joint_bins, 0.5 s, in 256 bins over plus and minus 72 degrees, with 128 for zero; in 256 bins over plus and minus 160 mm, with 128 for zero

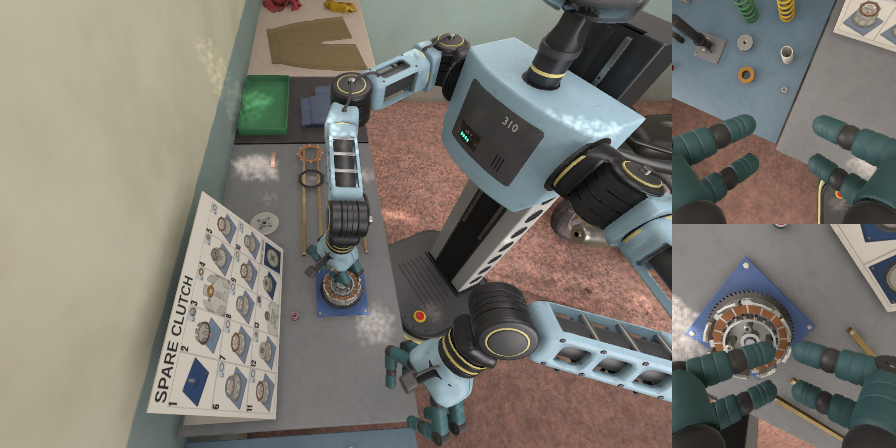R joints 85 -1 -94 67 -98 89 -45, 495 42 789, 5 -11 -99, 39 -91 12, 11, tips 19 -14 109, 19 14 109, -19 14 109, -19 -14 109. L joints 102 77 -99 117 -109 76 -48, 512 349 894, 45 11 -89, 1 -99 -12, 41, tips 19 28 113, 19 -28 113, -19 -28 113, -19 28 113. Torso joints 579. Base. Camera 653 348 1450, -27 -52 -81, -91 42 4

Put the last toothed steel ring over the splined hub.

129 159 128 164 128 127 135 48 128 123 128 128 132 128 128 132 128 128 124 128 128 128 128 128 128 128 128 93 128 128 128 128 128 128 128 128 128 128 128 128 128 128 128 128
